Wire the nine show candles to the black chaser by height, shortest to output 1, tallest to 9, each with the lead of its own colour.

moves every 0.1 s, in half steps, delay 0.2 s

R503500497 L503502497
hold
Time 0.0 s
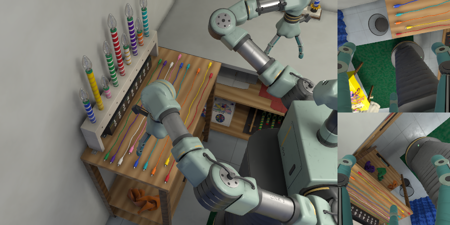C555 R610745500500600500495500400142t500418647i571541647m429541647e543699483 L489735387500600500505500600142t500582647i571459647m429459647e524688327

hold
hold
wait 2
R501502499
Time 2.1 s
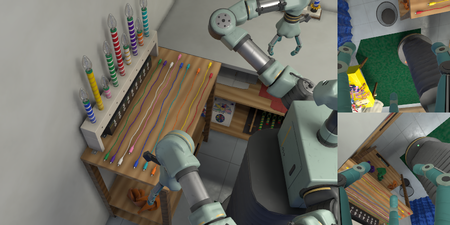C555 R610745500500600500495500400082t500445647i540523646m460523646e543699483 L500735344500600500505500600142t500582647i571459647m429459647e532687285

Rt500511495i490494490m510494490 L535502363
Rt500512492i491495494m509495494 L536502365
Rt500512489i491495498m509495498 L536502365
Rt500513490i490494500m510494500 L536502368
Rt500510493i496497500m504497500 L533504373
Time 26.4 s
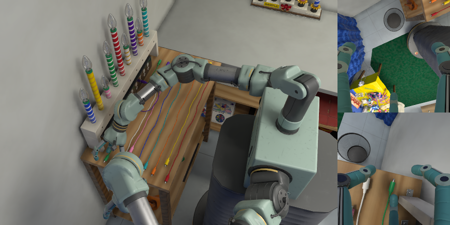C555 R429810414459581459419488558075t500455647i539523647m460523647e511746475 L470736333500600500528500596142t500582647i571459647m429459647e506695276

R484530511
R487534509500502500500
R493530507
R498522503
R508514498
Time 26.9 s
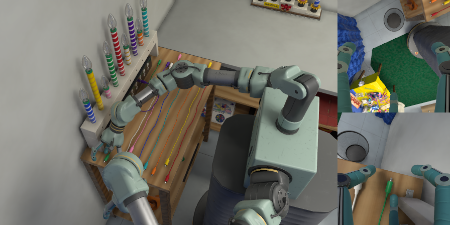C555 R425815416459582459419489558075t500455647i539523647m460523647e511750472 L470736333500600500528500596142t500582647i571459647m429459647e506695276

R518508495
R527504491
R532500490
R531500489
R527498491500498500500t500503498i498499498m503498498
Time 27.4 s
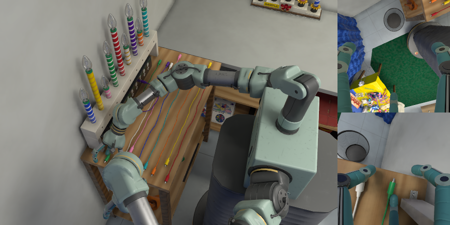C555 R427818415459582459420488558075t500455647i539523647m460523647e511752472 L470736333500600500528500596142t500582647i571459647m429459647e506695276

R517484496502494501500t500504499i495497499m505497499
R512468500503488502500t500509499i489493498m511493499
R506460506505484503500t500513497i484491495m515491497
R505460510507482504500t500513497i485491494m515491496
R505466515507482504500t500499495i501501493m499500492
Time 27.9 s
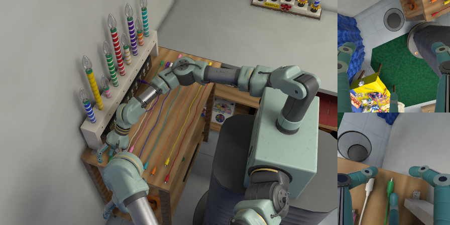C555 R431815414460582459418487555060t500461645i532518645m467519645e512749475 L470736333500600500528500596142t500582647i571459647m429459647e506695276

R505474518507482504500t500499492i501501490m499501489
R504482519507482504500t500502490i502501492m498501491
R506488520506482506500t500506493i496498495m504498495
R505496522506482506500i494497499m507496499
R507502523504482505500t500503499i491495500m510494500
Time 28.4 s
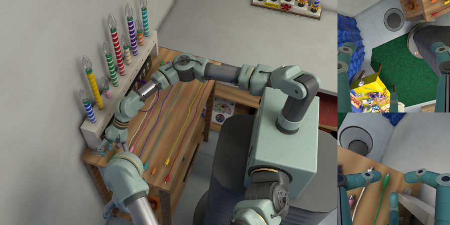C555 R431809417462583458412483544043t500469635i524514633m475515633e512746477 L470736333500600500528500596142t500582647i571459647m429459647e506695276

R506508525505482503500t500505499i496497500m505497500
R507514523505482503500t500507500i496497500m505497500
R505518522507482504500i497498500
R506522520507482504500t500504500
R505524518506482506500t500504500
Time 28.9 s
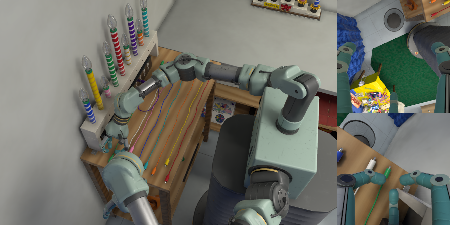C555 R432810421465583456408479533025t500477633i517510633m484510633e514748479 L470736333500600500528500596142t500582647i571459647m429459647e506695276

R505528515506482506500t500501499i497499499m503498498
R504530512506482506500t500504497i493496496m507496495
R504530509507484504500t500502500i501500500m499500500
R504522505505488503500i502501501
hold
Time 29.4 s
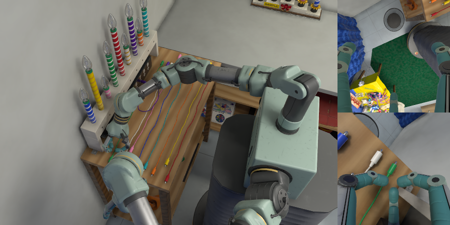C555 R432815424468584456406474520014t500482631i512507631m489507630e515752479 L470736333500600500528500596142t500582647i571459647m429459647e506695276

Rm498501501
hold
hold
R490516489500496500500
R483534478499494502500
R483548475499494502500
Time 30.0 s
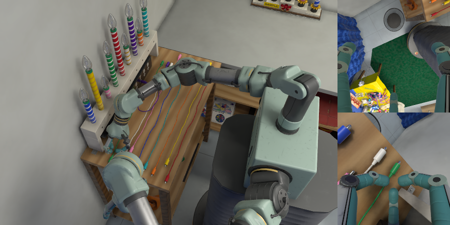C555 R433817425469584456405473516018t500483633i515508633m485508633e514754478 L470736333500600500528500596142t500582647i571459647m429459647e506695276

R489550479499496502500t500505500i496498500m504498500
R496538488
R500524496500498500500t500505500i496498500m504498500
Rt500505500i496497500m505498500
Rt500500499i500499500m504498500
